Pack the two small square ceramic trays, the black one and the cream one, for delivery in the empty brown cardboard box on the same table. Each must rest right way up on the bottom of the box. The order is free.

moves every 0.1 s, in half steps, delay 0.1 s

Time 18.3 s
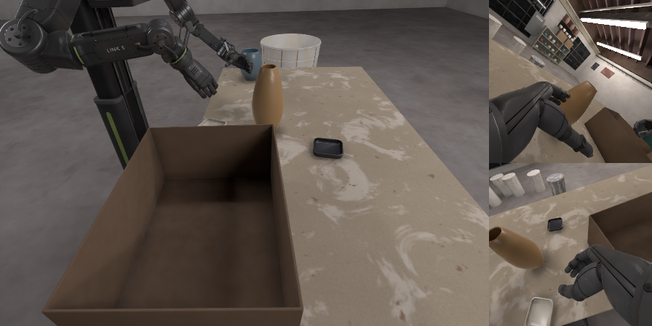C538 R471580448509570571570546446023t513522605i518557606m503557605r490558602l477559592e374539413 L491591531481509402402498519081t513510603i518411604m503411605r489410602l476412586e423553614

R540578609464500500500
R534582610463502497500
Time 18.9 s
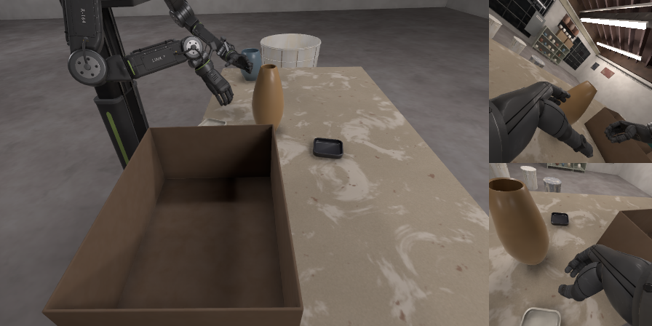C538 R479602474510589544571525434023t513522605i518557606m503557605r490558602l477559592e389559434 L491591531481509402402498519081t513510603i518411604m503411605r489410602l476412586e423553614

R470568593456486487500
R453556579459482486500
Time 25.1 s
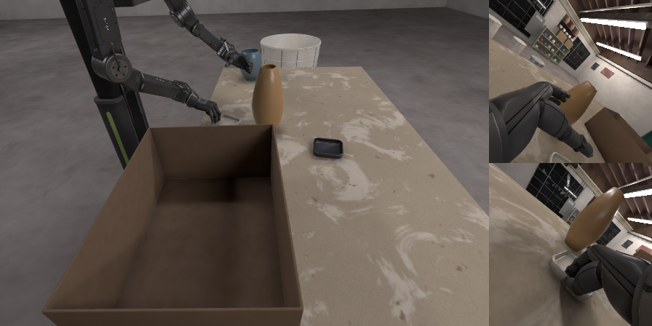C538 R465641506537593495588463470000t515533604i518546606m506543604r490539601l478539591e390567464 L491591531481509402402498519081t513510603i518411604m503411605r489410602l476412586e423553614

R498446484500496500500
R499432473500494500500
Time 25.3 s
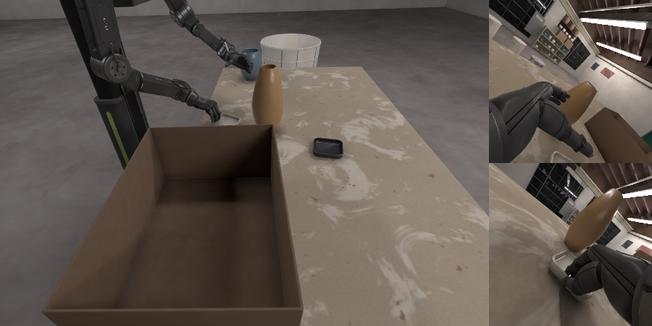C538 R465638505537593495588463470000t515533604i518546606m503542604r490539602l478539591e389567463 L491591531481509402402498519081t513510603i518411604m503411605r489410602l476412586e423553614

R501418460499492497500e473486429
R500414450499490497500
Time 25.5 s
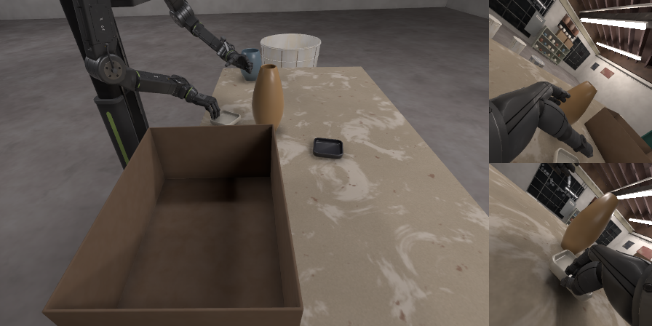C538 R465633504537593496589464472000t515533604i518546606m502542604r490539602l477539591e386566459 L491591531481508402402498519081t513510603i518411604m503411605r489410602l476412586e423553614

R502422448499490497500
R500436454498490499500
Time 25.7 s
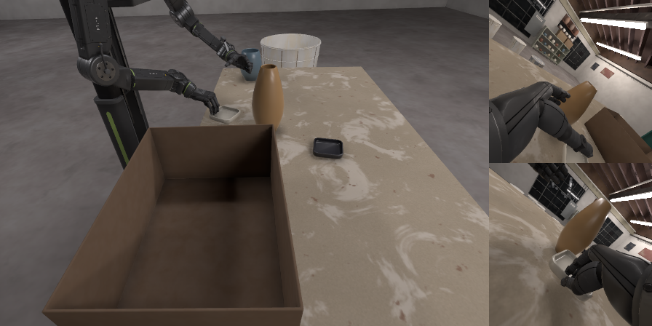C538 R465626500537593497589463474000t515533604i518546606m502542604r490539602l477539591e384565452 L491591531481509402402498519081t513510603i518411604m503411605r489410602l476412586e423553614

R501460470
R500480486t501535477i497471483
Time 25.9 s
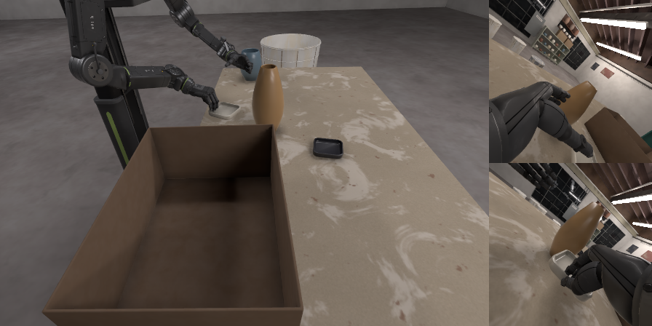C538 R465620495537593498590463477000t515533604i518546606m502542604r490539602l477539591e382563446 L491591531481509402402498519081t513510603i518411604m503411605r489410602l476412586e423553614

hold
hold
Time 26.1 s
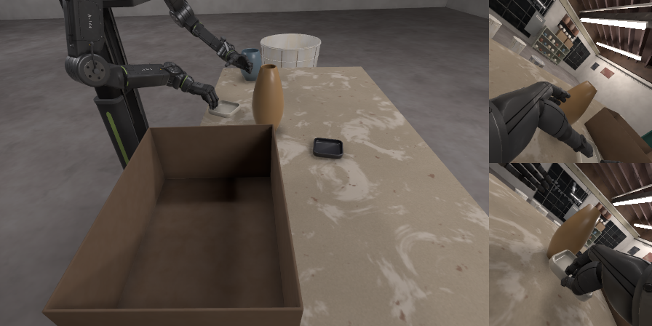C538 R465618493537593498590463478000t515533604i518546606m502542604r490539602l477539591e382562444 L491591531481509402402498519081t513510603i518411604m503411605r489410602l476412586e423553614

hold
Rt500535478
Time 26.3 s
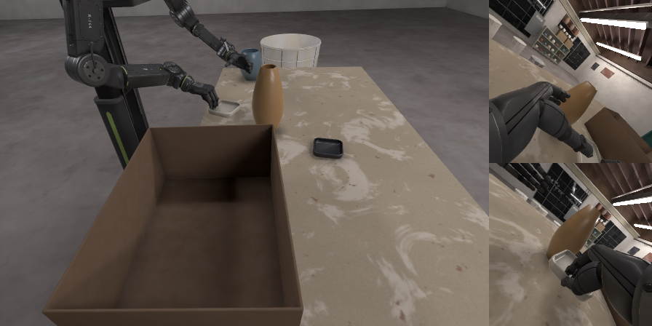C538 R466618494537593498590463478000t514533604i518546606m502542604r490539602l477539591e382562444 L491591531481509402402498519081t513510603i518411604m503411605r489410602l476412586e423553614

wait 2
R498500499
hold
